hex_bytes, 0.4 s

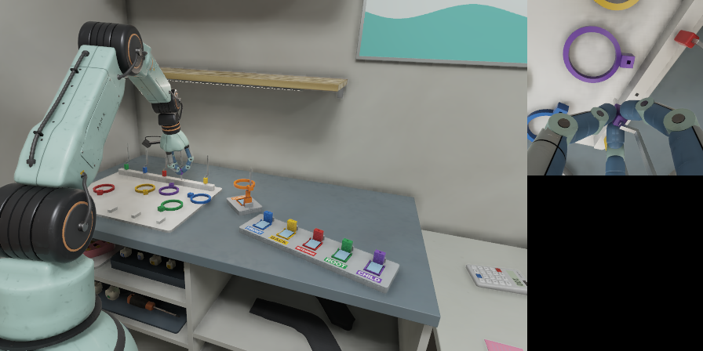R -282 401 1093, 8 98 19, 33 -21 92, 7, tips 0 -7 147, 13 7 145, -11 7 145. Base. Camera 487, 1 35 94, 100 -4 0

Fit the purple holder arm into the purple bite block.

44558374F8137FE861FFF800800800800800800800800800800800800
